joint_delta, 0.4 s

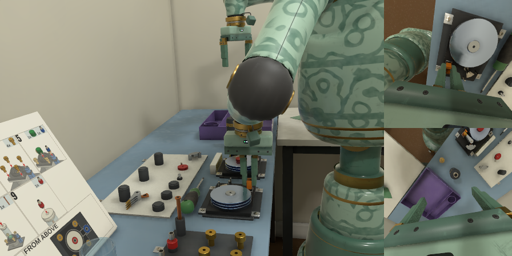R joints 104 28 -101 103 -111 97 -127, 434 -88 295, -1 2 -100, 15 99 2, 110. L joints -10 57 -40 135 59 -100 24, 185 261 38, 0 0 -100, 90 43 0, 11. Torso joints 418. Base. Camera -215 918 380, 64 -73 -25, -76 -64 -7

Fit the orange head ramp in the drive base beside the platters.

L502494496484491513483496 B500500500
